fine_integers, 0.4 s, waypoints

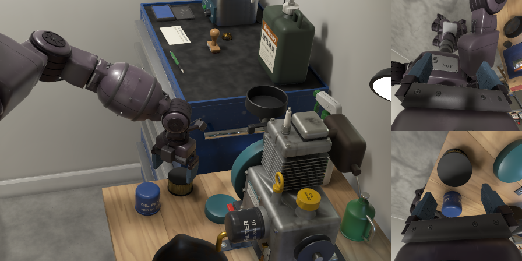R 597 -406 892, -1 0 -100, -1 -100 0, 94. L 312 -61 1451, 0 0 -100, 0 -100 0, 94. Camera -422 -995 1907, 71 37 -60, 50 -87 5
59746,-40635,89178,31369,-139,-109,9400,31209,-6127,145060,31411,9,-1,9400

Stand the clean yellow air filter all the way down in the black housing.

62969,-40951,85426,31374,-139,-103,9400,31193,-6137,145059,31412,8,-1,9400
